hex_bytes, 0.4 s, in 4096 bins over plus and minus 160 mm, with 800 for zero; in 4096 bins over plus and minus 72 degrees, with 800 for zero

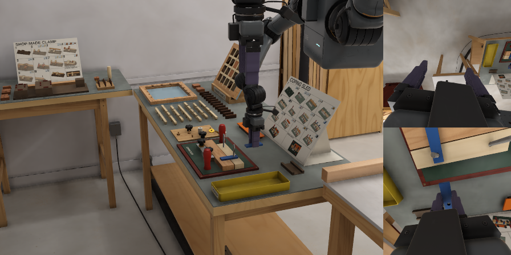R 240 797 1845, 0 100 -1, -29 1 96, 23. L 124 290 1079, 0 100 0, -4 0 100, 94. Base. Camera 883, -1 36 93, 100 2 0

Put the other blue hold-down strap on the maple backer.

B95AB96E4800800800FFF800800800800800800000800800800
